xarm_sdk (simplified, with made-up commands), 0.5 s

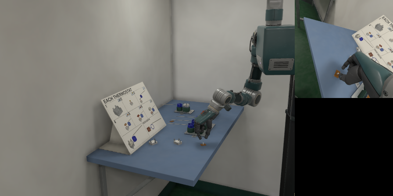R 372 110 46, 1 1 -100, 93 38 1, 6, tips 15 32 125, 15 62 126, 7 44 74, -10 40 66, -21 39 59. Base. Camera 365 1502 642, 19 -94 -27, -98 -19 -5
arm.set_servo_cartesian([372.5, 109.8, 46.3, 179.4, -0.5, 112.3])
arm.set_gripper_position(52)
arm.move_thumb(14.8, 31.9, 124.7)
arm.move_index(15.3, 61.7, 125.5)
arm.move_middle(6.5, 43.8, 73.8)
arm.move_ring(-9.8, 40.4, 65.8)
arm.move_little(-20.9, 39.2, 59.5)
base.move(0.0, 0.0, 0.0)

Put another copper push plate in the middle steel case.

arm.set_servo_cartesian([373.4, 108.1, 41.8, 179.3, -0.3, 112.2])
arm.set_gripper_position(42)
arm.move_thumb(14.9, 33.4, 124.7)
arm.move_index(15.3, 61.3, 125.0)
arm.move_middle(6.5, 44.0, 73.4)
arm.move_ring(-9.8, 40.3, 65.5)
arm.move_little(-21.5, 39.3, 59.0)
